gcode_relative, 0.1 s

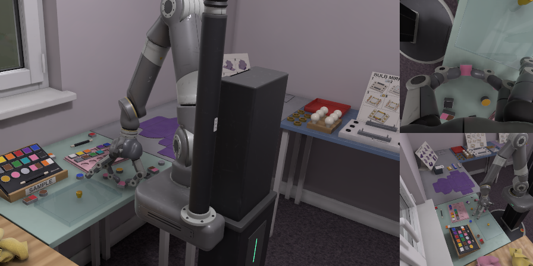R 382 -24 24, 0 18 -98, 95 30 6, 19, tips 0 -24 158, 30 118 163, 0 19 160, -30 121 161. Base. Camera -504 877 756, 50 -78 -39, -83 -56 7

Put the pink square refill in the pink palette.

G91 G1 X12.9 Y-8.7 Z3.8 A0.2 B-0.1 C-1.0 S17.0
